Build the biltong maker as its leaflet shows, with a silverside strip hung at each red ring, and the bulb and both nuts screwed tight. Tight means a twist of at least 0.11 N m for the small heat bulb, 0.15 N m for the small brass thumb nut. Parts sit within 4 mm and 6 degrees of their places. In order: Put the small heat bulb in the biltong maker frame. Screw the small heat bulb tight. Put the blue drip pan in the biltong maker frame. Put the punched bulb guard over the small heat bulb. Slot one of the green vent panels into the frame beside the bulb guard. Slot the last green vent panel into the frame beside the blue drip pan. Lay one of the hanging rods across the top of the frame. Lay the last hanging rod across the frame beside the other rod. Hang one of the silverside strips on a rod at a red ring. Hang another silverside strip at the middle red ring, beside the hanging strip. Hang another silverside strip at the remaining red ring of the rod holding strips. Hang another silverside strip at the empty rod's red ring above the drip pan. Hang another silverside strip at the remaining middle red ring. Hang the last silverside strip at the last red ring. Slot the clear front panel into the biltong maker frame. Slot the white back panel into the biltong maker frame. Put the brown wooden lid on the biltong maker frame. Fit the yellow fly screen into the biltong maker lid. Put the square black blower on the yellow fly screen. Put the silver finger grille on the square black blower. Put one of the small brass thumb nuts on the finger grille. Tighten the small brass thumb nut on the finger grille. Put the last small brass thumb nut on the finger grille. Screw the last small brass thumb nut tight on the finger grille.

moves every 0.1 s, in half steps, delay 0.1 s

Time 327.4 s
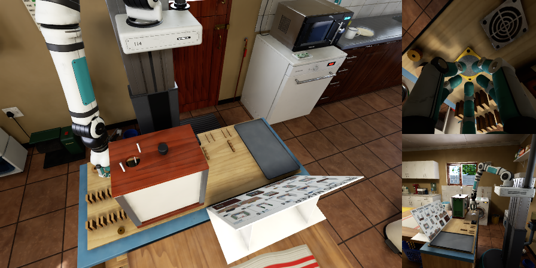C550 R413675349500600499532499405027t500479647i520493646m512517647r487518647l480494646e421518384

hold
hold
hold
R500492502t500498500i502500500m501502500r499501500l498499500
R500486502t500495500i506498500m503505500r497504500l495498500
R500482500500498500500t500492500i509497500m505507500r495507500l492497500
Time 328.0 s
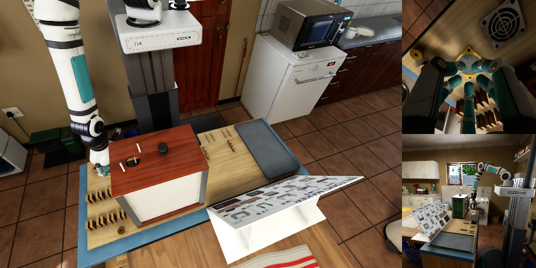C550 R413674349500600500532500405028t500478647i521493646m513518646r487518646l479493646e421516385

R500478500500494500500t500490500i510497500m506509500r494509500l490497500
R500474498500490500500t500489500i511497500m507509500r493509500l489496500
R502472498500486500500t500489500i511497500m507510500r493509500l488496500
R502474498500484500500t500489500i511496500m507510500r493509500l488496500
R502474498500486500500t500491500i509497500m506508500r494508500l491497500
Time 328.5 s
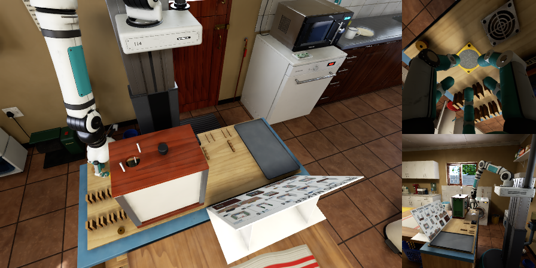C550 R414667348500600500542500409063t500460647i537488646m523532646r477532646l463488646e422511387

R502478500500488500500l494498500
R502478500500488500500
R500484500500490500500
R500486500500492500500
hold
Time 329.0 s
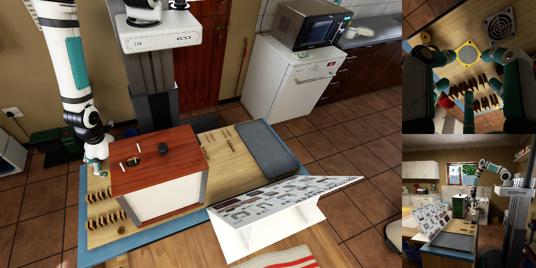C550 R414663348500600500550500413075t500455647i543486646m527537646r473537646l457486646e423508389

hold
hold
R500538500
R502576500
R502586502
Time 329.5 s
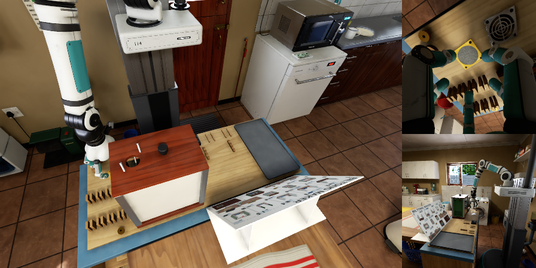C550 R414668348500600500551500414075t500455647i543486646m527537646r473537646l457486646e423509388

R500570500
R500552504
R500536504
R500516502
R500504502
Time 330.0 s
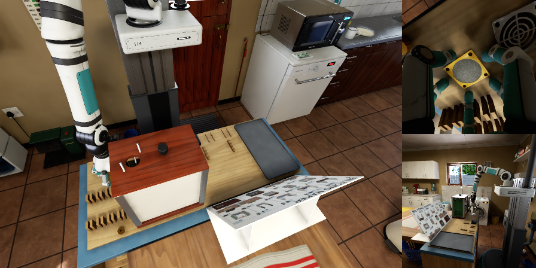C550 R414683348500600500551500414075t500455647i543486646m527537646r473537646l457486646e422524381

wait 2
Rt500504500i497501500m498498500r502498500l503501500
Rt500507500i494502500m496495500r504495500l506502500
Rt500510500i491503500m494492500r506492500l509503500
Rt500511500i490503500m493491500r507491500l511504500
Rt500502500i498500500m499498500r501498500l502501500
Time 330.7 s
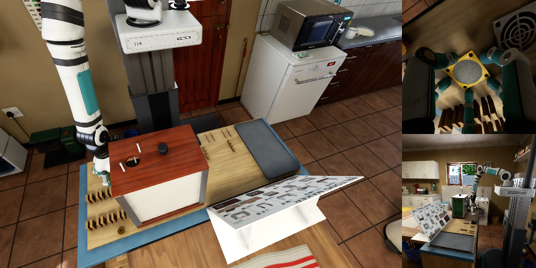C550 R414683348500600500551500414064t500461647i538488646m524533646r476533646l462487646e422525381

Rt500504498i495501498m497495498r503495498l504502498
R500492502l503501498
R500476502t500508498i493502498m496493498r504493498l506502498
R501450506i493502498m496494498r504494498l506502498
R505424511t500506498i492503498m496494498r504494498l508502498
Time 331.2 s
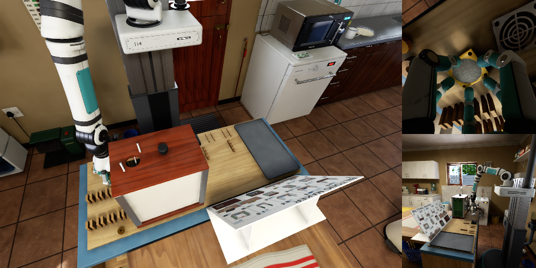C550 R414680348500600500551500414052t500465646i533489646m520528645r480528645l467490645e422520383

R506404515t500507497i491503497m496493497r504493497l509502497
R508394517t500508497i490503497m495492497r504492497l510503497
R510390519t500509497i489503496m495491496r505491496l511503496
R510390519t500510496i487504495m495490496r505490496l513503495
R510390519
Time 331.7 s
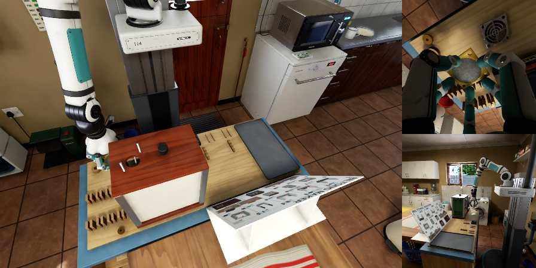C550 R416657351500600499551499414050t500465646i532490646m517527645r483527645l467490646e425501392

R510390519
R514390516502502500500
R519392508
R525396493
R533400478500504500500
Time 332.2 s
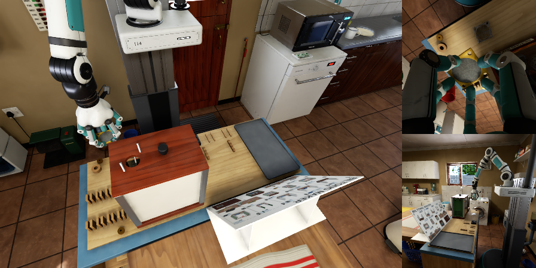C550 R420628355500600500550500413049t500465646i532491646m516527645r484527645l467490645e430481411

R545410461500506498500
R552422446500506498500
R556438432502506500500
R559448424502508500500
R561454422500508498500
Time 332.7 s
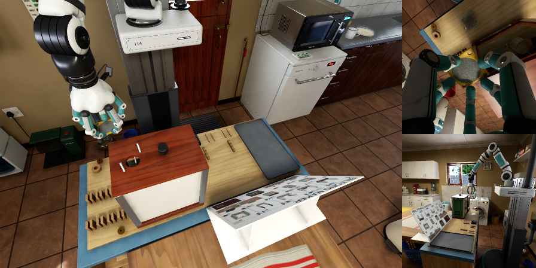C550 R432605343500600500546500411049t500465646i532492646m515527645r485527645l467490645e437475419

R561456422498508498500
R558468430498508500500
R557488442500510500500
R549504457500510500500
R535510472498510498500t500512496m499491497l501501500
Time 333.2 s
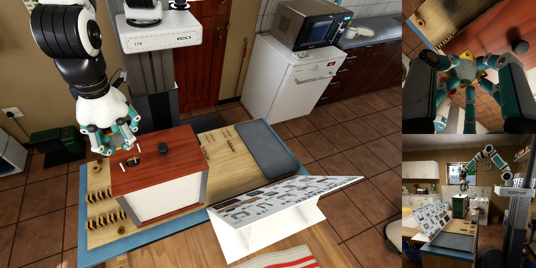C550 R448597323500600500538501408048t500464646i529493644m513526644r484526645l478493641e443481410

R520506486498506498500
R506502497
hold
hold
hold
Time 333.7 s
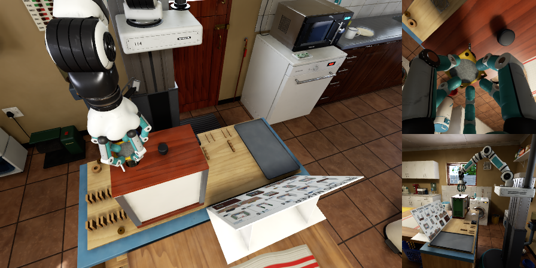C550 R453598319500600500534500406048t500464647i528492644m513526644r484526645l479493641e445484407

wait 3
R498498504
hold
hold
R498498502
hold
hold
R502502502502500502500
R506506501502500504500
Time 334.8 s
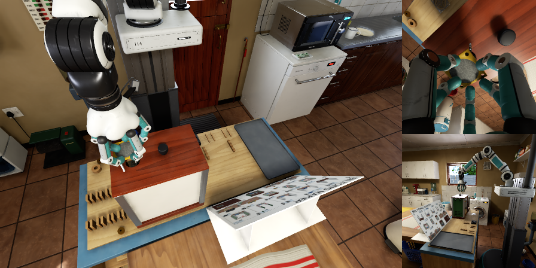C550 R453598319500600500534500406048t500464647i528492644m513526644r484526645l479493641e445484407

R508508499502500504500
R506506501502498504500
R502508502
R500510502
R498510502
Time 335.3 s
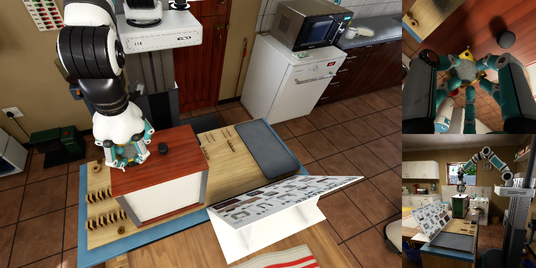C550 R455601319497600502535503406048t500464647i528492644m513526644r484526645l479493641e447486405

R498508502
R500506502
hold
hold
R498498504
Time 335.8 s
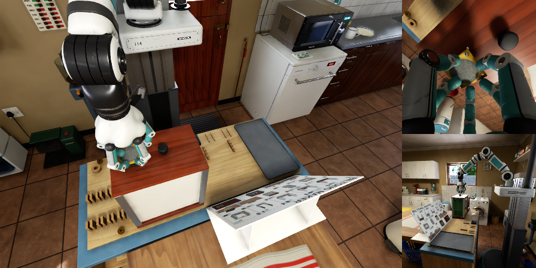C550 R455603319497600502535503406048t500464647i528492644m513526644r484526645l479493641e447486404

hold
R498508502
R498526502
R498536502
R498532502
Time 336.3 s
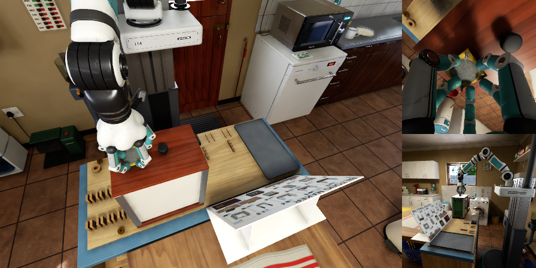C550 R455608319497600502535503406048t500464647i528492644m513526644r484526645l479493641e447488402

R498520502
hold
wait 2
Rm498492497
Rt500508497i497500498m501496499r500496498l495498502
Rt500499499i506496501m507504501r494504501l486495504
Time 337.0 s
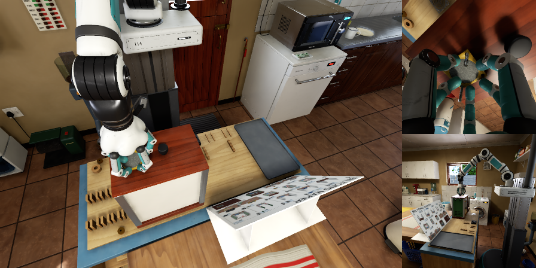C550 R455611319497600502535503406048t500464647i528492644m513526644r484526645l479493641e447489401

Rt500493500i513494502m511510502r490509502l481493505
Rt500491500m512510502r490510502l484495503
R500498502t500493501m508507502l490497502
Rr498503501l493498502
Rl497499500
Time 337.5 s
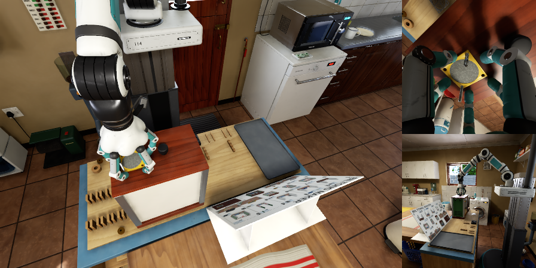C550 R455611319497600502535503406072t500456647i540487646m525535646r474535646l459487646e447489401

R498496502t500501500m501500500l499500500
R498486502t500501500i501500500l501500500
R498470502
R500450502
R500438504
R500434502
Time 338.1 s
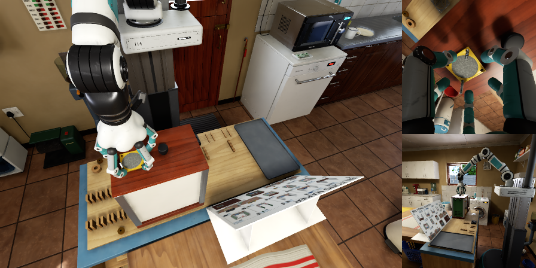C550 R455605319497600502535503406072t500456647i542487646m526535647r474536647l458486647e447487403

R498440502
R498462502
hold
hold
hold
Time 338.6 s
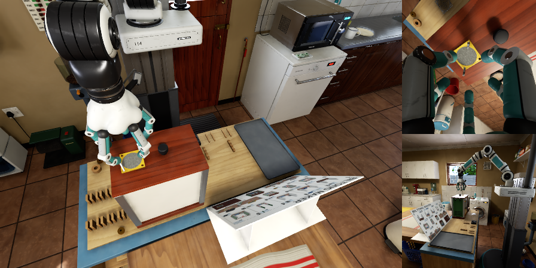C550 R455593319497600501535502406072t500456647i542487646m526535647r474536647l458486647e446483408

R505498529500482498500t500499499i501499500m500501500r499501499l499500499
R510498555500462498500t500498499
R517502578500446498500t500498500r499501500l498500500
R524512589500438496500i501500500
R530524594502434496500
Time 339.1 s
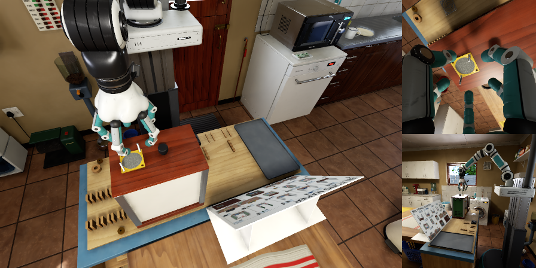C550 R457594328498600501556502417074t500455646i542486646m526536647r473536646l458486646e447478414

R532530594502432498500
R532532594500432498500
R532534594500434498500
R530536590500434498500
R529538582502434498500
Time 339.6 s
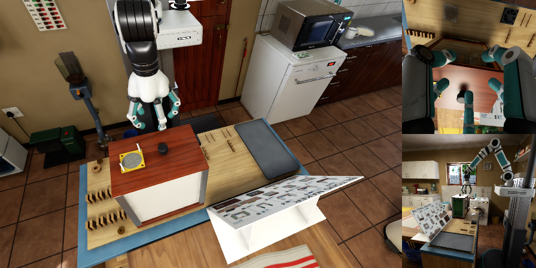C550 R466602353499600500594501466075t500454647i543486646m526536647r473537647l457486647e449471427

R528544574502434498500
R529548568500434498500
R527550561500434498500
R526554555500434500500
R523558547500434500500
